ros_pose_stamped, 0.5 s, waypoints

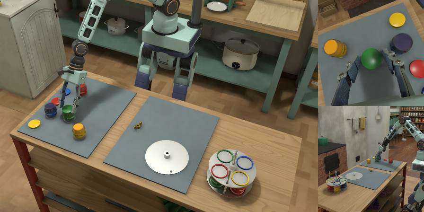R 660 -219 886, 50 -4 -87, -8 -100 0, 62. Base. Camera 1587 621 1999, -68 -28 -68, -40 91 3
pose: {position: {x: 0.6599, y: -0.2194, z: 0.8865}, orientation: {x: 0.965, y: -0.040, z: 0.259, w: 0.010}}
gripper: {position: 0.0618}
base: {forward: 0.0000, left: 0.0000, turn_left: 0.000}

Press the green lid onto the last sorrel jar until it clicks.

pose: {position: {x: 0.6625, y: -0.2197, z: 0.9013}, orientation: {x: 0.965, y: -0.040, z: 0.259, w: 0.010}}
base: {forward: 0.0000, left: 0.0001, turn_left: 0.000}
